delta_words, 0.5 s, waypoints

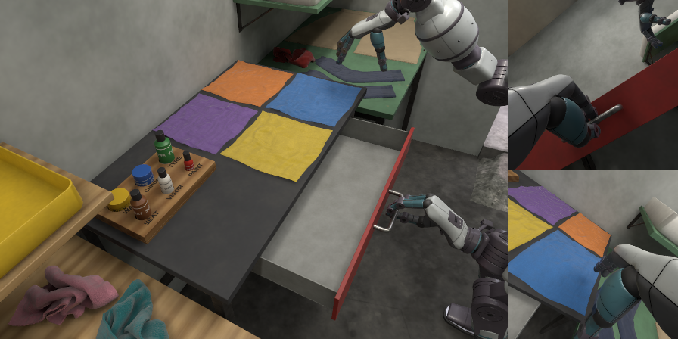R 305 591 1108, 0 100 0, -86 0 50, 119, tips 21 -14 152, 30 130 154, 6 130 155. L 324 789 646, -77 46 44, 40 89 -23, 0, tips 22 -48 152, 30 -68 155, 6 -68 154. Base. Camera 1560, -5 68 73, 100 7 0

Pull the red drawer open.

R right 1 up 1 near 1 tipaway 0t500500500i500500500 L right 19 near 9 tipaway 0t503478491i499518493m500509496 B500500500
